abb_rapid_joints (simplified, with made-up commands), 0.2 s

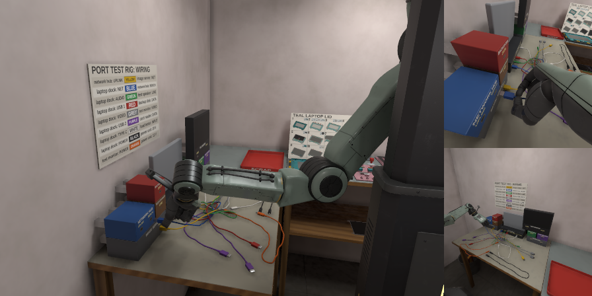R joints -111 31 69 -40 -92 121, -11 655 80, -4 45 -89, 99 -9 -9, 0, tips 22 45 129, 25 64 131, 8 54 79, -13 50 71. Torso joints 685. Base. Camera -743 310 545, 94 23 -27, 24 -97 1
MoveAbsJ [-110.7,30.8,68.5,-39.7,-92.3,121.5], v10, fine, tool0;
g_MoveTo 0.0;
Set_thumb [22.3,45.4,129.4];
Set_index [25.4,64.3,131.2];
Set_middle [8.0,53.6,79.3];
Set_ring [-13.4,50.1,70.6];
Set_torso [684.9];
Set_base [0.0,0.0,0.0];

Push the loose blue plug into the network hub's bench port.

MoveAbsJ [-111.4,32.3,65.2,-42.1,-91.8,122.6], v80, fine, tool0;
Set_thumb [22.4,50.9,126.6];
Set_index [25.4,59.3,128.2];
Set_middle [8.0,53.6,78.4];
Set_ring [-13.4,51.0,69.7];
